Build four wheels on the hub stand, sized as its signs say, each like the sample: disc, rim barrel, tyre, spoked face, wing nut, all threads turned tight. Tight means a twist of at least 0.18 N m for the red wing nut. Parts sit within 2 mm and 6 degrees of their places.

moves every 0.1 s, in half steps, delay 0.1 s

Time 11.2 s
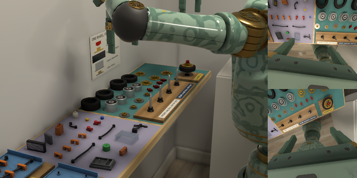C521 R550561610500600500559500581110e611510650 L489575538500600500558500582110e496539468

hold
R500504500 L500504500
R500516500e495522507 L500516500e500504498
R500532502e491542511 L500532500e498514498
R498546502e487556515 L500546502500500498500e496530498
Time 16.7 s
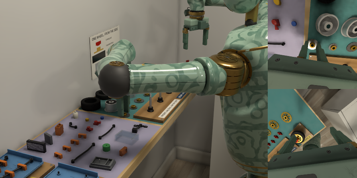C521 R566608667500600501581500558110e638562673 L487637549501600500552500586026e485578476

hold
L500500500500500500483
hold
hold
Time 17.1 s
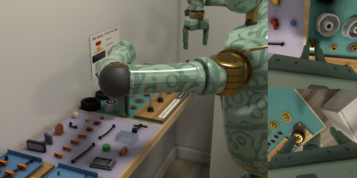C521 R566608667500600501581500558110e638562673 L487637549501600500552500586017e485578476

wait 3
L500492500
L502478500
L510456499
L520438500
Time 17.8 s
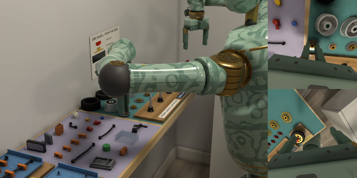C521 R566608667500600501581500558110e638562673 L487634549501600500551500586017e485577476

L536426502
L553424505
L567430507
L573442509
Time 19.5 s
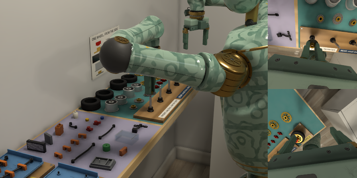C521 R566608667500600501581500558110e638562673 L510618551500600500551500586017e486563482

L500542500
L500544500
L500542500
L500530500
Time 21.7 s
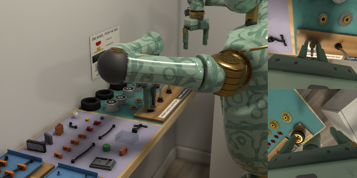C521 R566608667500600501581500558110e638562673 L510630552500600500551500586027e484571483

L502472498
L500446498
L498424500
L495414507
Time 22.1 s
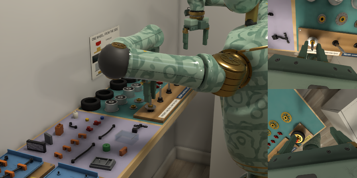C521 R566608667500600501581500558110e638562673 L510622551500600500551500586027e485567483

L489420513
L478448520
L467484530
L458524538
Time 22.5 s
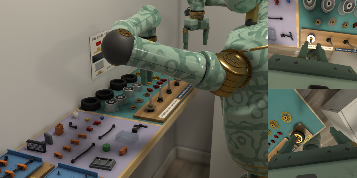C521 R566608667500600501581500558110e638562673 L506609555500600500551500586027e487558484

L454554541
L458568538
L463568532
L478554520
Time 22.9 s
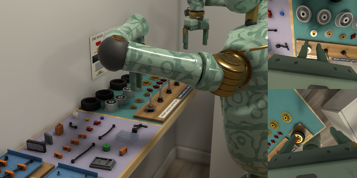C521 R566608667500600501581500558110e638562673 L497620563501600499551500586027e484564490

L491534507
L498516502
hold
hold
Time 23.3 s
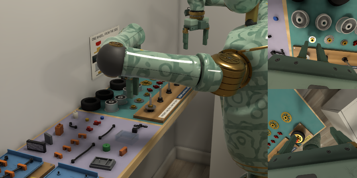C521 R566608667500600501581500558110e638562673 L495626565500600500551500586027e483569493

hold
hold
L502498498
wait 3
L500508498
L500520498
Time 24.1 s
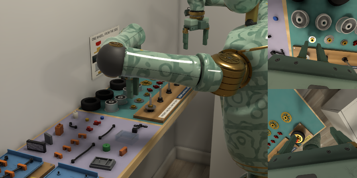C521 R566608667500600501581500558110e638562673 L495626565500600500551500586027e483570492

L502536500
L502548500
L502540500
L500526498
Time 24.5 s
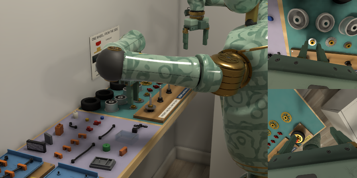C521 R566608667500600501581500558110e638562673 L495633565500600500552500586027e482573493

L500512498
hold
L502500500
L502500500500500500482
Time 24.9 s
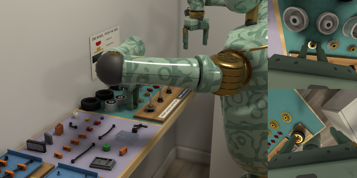C521 R566608667500600501581500558110e638562673 L495637565500600500552500586027e482575493

hold
hold
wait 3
L504488502
L511476507
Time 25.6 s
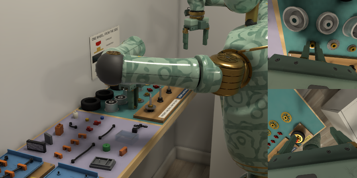C521 R566608667500600501581500558110e638562673 L495637565500600500552500586017e482575493

L524460520
L539450532
L555444545e506464556
L566440554
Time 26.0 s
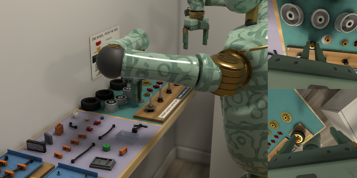C521 R566608667500600501581500558110e638562673 L500630568500600500551500586017e482570497

L570442557
L572444557
L574448559
L574452557
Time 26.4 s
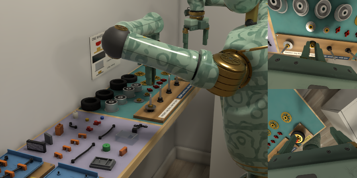C521 R566608667500600501581499558110e638562673 L513618580500600500551501586017e486560513

L568464553
L557478546
L539496532
L522508516
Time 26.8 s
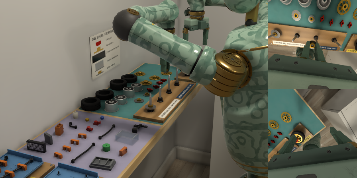C521 R566608667500600501581500558110e638562673 L527611592499600500551501586017e493552527

L508510503
L502504500
hold
hold
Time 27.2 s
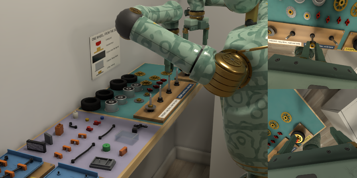C521 R566608667500600501581500558110e638562673 L530612594500600500551500586017e494552530

L498506500
L498512500
L500520498e492522503
L500524498e493526507
L500532500e493526507
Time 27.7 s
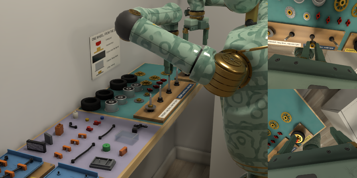C521 R566608667500600501581500558110e638562673 L530615594500600500551500586017e493556531

L502536500e495522507
L500542498
L498542500
L498542500
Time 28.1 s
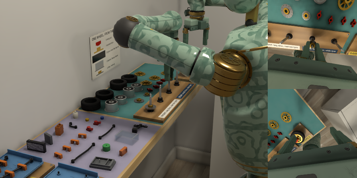C521 R566608667500600501581500558110e638562673 L530622594500600500551500586017e492560532

L498538500
L498528500
L498518500
hold
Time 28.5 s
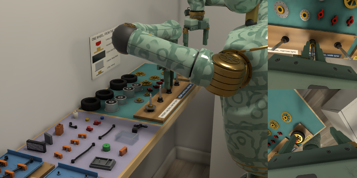C521 R566608667500600501581500558110e638562673 L530630594500600500551500586017e491565533

hold
hold
L500500500
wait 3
L500500500500500500510
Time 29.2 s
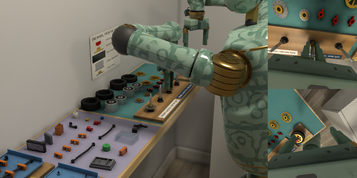C521 R566608667500600501581500558110e638562673 L530631594500600500552500586017e491565533

hold
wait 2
L500494500
L500484500
L500462500
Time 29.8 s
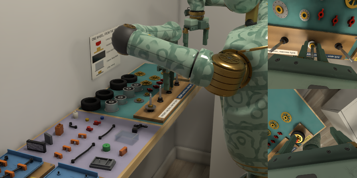C521 R566608667500600501581500558110e638562673 L530630594500600500552500586027e491565533

L500432498
L500410498
L496398496
L487402491
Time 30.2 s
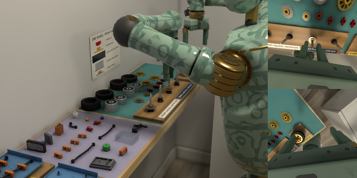C521 R566608667500600501581500558110e638562673 L530618594500600500551500586027e493557531

L470428483
L453464477e488494463
L435508470e472526459
L424542468
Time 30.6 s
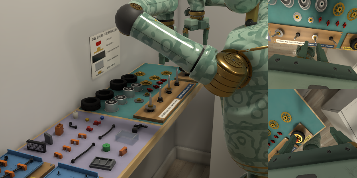C521 R566608667500600501581500558110e638562673 L524603591500600500551500586027e494549524

L420564464
L426574465
L437574470
L451566477
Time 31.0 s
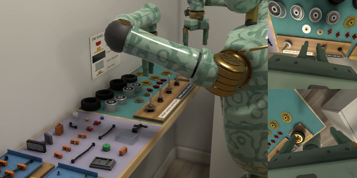C521 R566608667500600501581500558110e638562673 L508615584500600500551500586027e486560514

L470550485
L485530493
L496512498
hold
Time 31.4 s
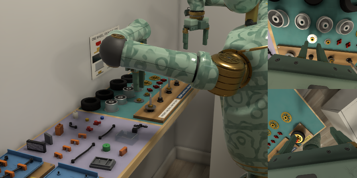C521 R566608667500600501581500558110e638562673 L500626581500600500552500586027e484568509

hold
L502508500
L502522500
L502538498
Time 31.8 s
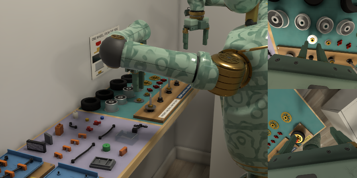C521 R566608667500600501581500558110e638562673 L500627581500600500551500586027e483568510

L500546498
L500542498
L502526500
L502512500
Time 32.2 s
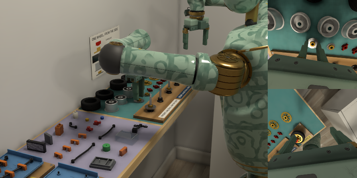C521 R566608667500600501581500558110e638562673 L500635580500600500551500586027e483574510

hold
hold
L500500500500500500482
hold
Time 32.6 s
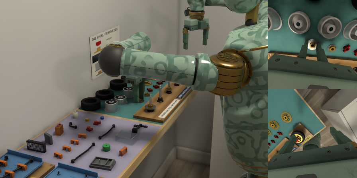C521 R566608667500600501581500558110e638562673 L501637580500600500552500586027e482575510

hold
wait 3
L502490500
L502476498
L506454497
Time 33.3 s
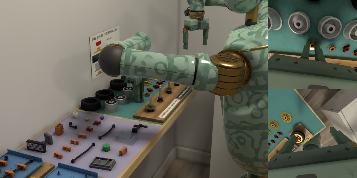C521 R566608667500600501581500558110e638562673 L500637581500600500551500586017e482574510

L512436495e506464497
L527422489e507456493
L540418482
L558424476
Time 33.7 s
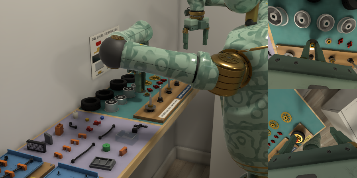C521 R566608667500600501581500558110e638562673 L504622579500600500551500586017e484564508

L567442471
L563466471
L554486476
L535506484
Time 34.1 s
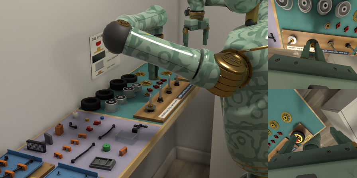C521 R566608667500600501581500558110e638562673 L515612574499600500551500586017e486556507

L517516492
L506514497
hold
hold
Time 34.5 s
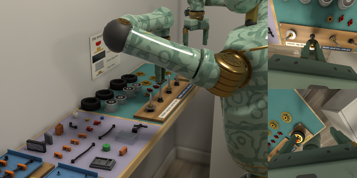C521 R566608667500600501581500558110e638562673 L520614572500600500551500586017e487556508

hold
L500506500
L500514500
L500522500
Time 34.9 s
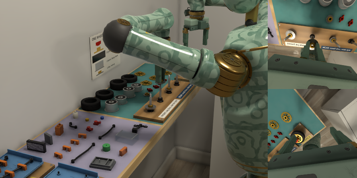C521 R566608667500600501581500558110e638562673 L520615573500600500551500586017e486557508

L502528500
L502536500
L502542498
L500544498
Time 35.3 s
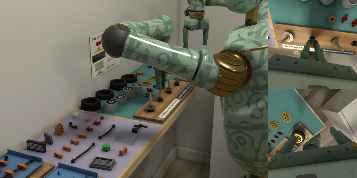C521 R566608667500600501581500558110e638562673 L520622573500600500551500586017e485560509

L500542500
L500530500
L500520500
hold
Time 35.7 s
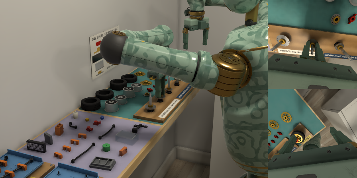C521 R566608667500600501581500558110e638562673 L520630573500600500551500586017e484566510

hold
hold
L500500500500500500510
hold
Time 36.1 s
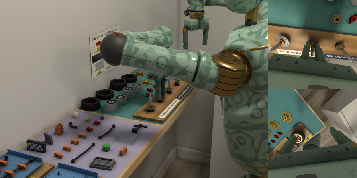C521 R566608667500600501581500558110e638562673 L520631573500600500551500586019e484566510

hold
hold
L502492498
L502480498e502492498
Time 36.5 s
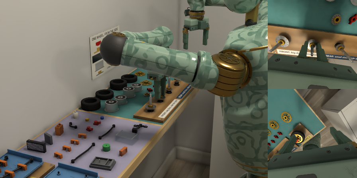C521 R566608667500600501581500558110e638562673 L520630573500600500551500586027e484566510

L500454500500502500500e506476495
L500426502500506500500e512458495
L497408508500512500500e514450495
L492402519500522500500
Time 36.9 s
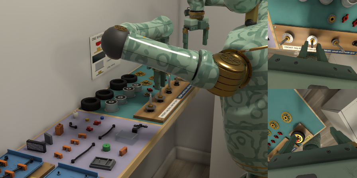C521 R566608667500600501581500558110e638562673 L520619573500600500554500584027e485561509

L482422536500532500500
L473456555500536500500
L465500568500538500500
L462540576500538500500
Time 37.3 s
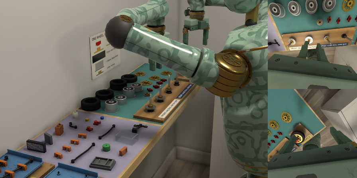C521 R566608667500600501581500558110e638562673 L515606582501600500571500570027e488555513

L465570568502536500500
L475586549502530502500
R502498498 L487578527502520502500
L495558511502510502500
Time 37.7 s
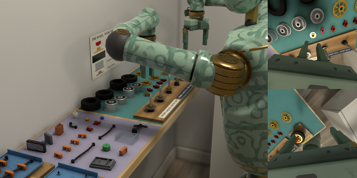C521 R566608667500600501581500558110e638562673 L509622595501600500586500550027e487570525

L498534502e496534504
L500514500
L500504500500500500500
L502500500
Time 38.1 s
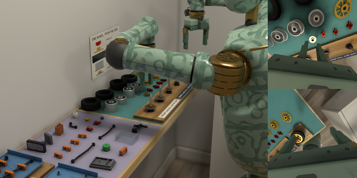C521 R566608667500600501581500558110e638562673 L509626595500600500587500549027e486574525

hold
L502504498
L502514498
L500530500
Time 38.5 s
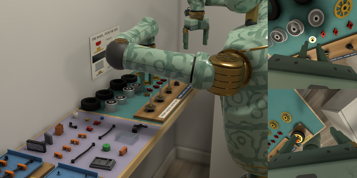C521 R566608667500600501581500558110e638562673 L509627595500600500587500549027e486575525

L500544500
L502546500
L502534498
L500518498
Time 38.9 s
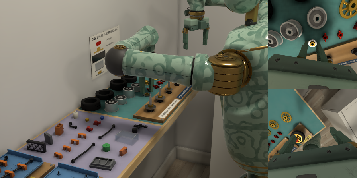C521 R566608667500600501581500558110e638562673 L509636595500600500587500549027e486580526

L500506500
hold
L502500500
L502500498500500500482
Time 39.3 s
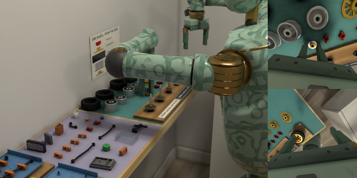C521 R566608667500600501581500558110e638562673 L509637595500600500587500549027e486582526

hold
hold
L500500500
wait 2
L502488500
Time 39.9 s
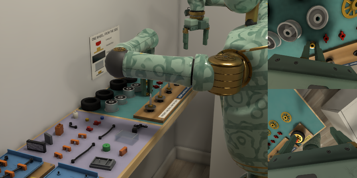C521 R566608667500600501581500558110e638562673 L509637595500600500587500549016e486582526

L504472502
L513446507
L526426515
L547420527
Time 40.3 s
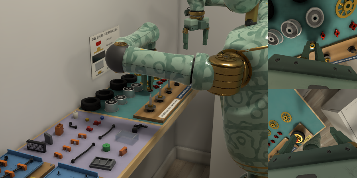C521 R566608667500600501581500558110e638562673 L510630596500600500587500549016e486577526

L566428539
L582444550e543460566
L588458555
L588470553
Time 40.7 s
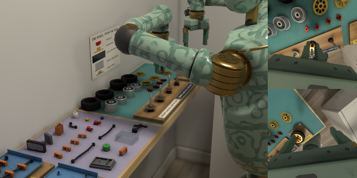C521 R566608667500600501581500558110e638562673 L525616605500600499587500549016e493566537

L579476548
L558486534
L536494520
L517498510
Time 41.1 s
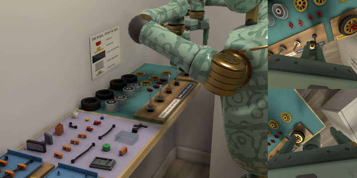C521 R566608667500600501581500558110e638562673 L539612614500600500587500549016e503561549

hold
hold
L500500498
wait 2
L500506500
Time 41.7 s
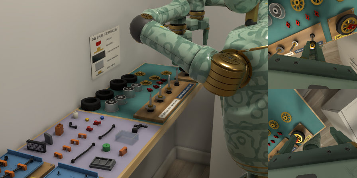C521 R566608667500600501581500558110e638562673 L540612615500600500587500549016e505561551

L502512500
L502518500
L502524500
L500532498
